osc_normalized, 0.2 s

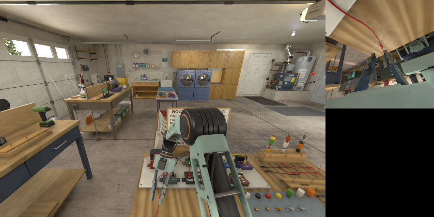R 387 166 100, -57 23 -79, -38 -92 0, 30. Base. Camera 13 136 681, 94 1 -34, 1 -100 0

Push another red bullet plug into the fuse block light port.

[-0.061, 0.017, -0.071, 0.075, 0.183, 0.000, 0.57, 0.000, 0.000, 0.000]
